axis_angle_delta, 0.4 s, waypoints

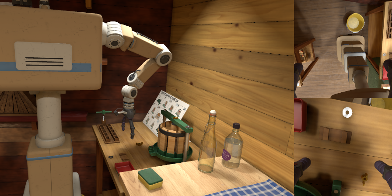R 131 -400 943, 0 1 -100, 99 16 0, 104, tips 0 -61 146, 0 60 147. L 390 123 1491, 0 0 -100, 0 -100 0, 126, tips 0 75 146, 0 -74 147. Base. Camera -1060 -61 1476, 91 -34 -25, -33 -94 6

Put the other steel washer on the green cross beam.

right position: -0.5 7.6 -7.4; rotation: 0.00 0.00 1.00 42.7; gripper: 7.6; thumb: 0.0 1.1 0.0; index: 0.0 -2.0 -0.5
left position: 0.0 0.0 0.0; rotation: 0.98 0.15 0.10 0.1
base: 0.0 0.0 0.0
